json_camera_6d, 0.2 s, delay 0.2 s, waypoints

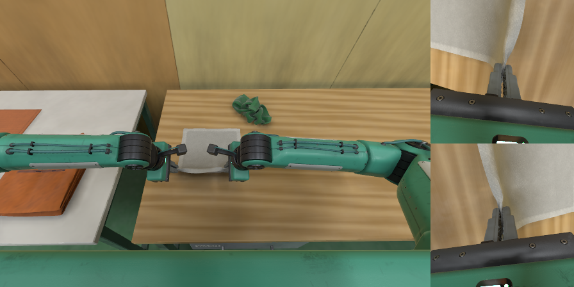R 43 84 644, -26 32 91, 0 -94 33, 4. L -139 86 643, 25 33 91, 1 94 -34, 5. Base. Head 0 52. Camera 1475, 0 -61 -79
{"right": {"position": [0.043, 0.084, 0.644], "rotation": [-0.966, -0.085, -0.243, -0.001, -0.943, 0.332], "gripper": 0.004}, "left": {"position": [-0.139, 0.086, 0.643], "rotation": [0.969, -0.090, -0.232, 0.006, 0.941, -0.339], "gripper": 0.005}, "base": [0.000, 0.000, 0.000], "head": [-0.001, 0.907]}

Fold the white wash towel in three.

{"right": {"position": [0.043, 0.163, 0.658], "rotation": [-0.967, -0.096, -0.237, 0.003, -0.931, 0.365], "gripper": 0.000}, "left": {"position": [-0.140, 0.164, 0.658], "rotation": [0.968, -0.102, -0.231, 0.010, 0.930, -0.368], "gripper": 0.004}, "base": [0.000, 0.000, 0.000], "head": [-0.003, 0.907]}
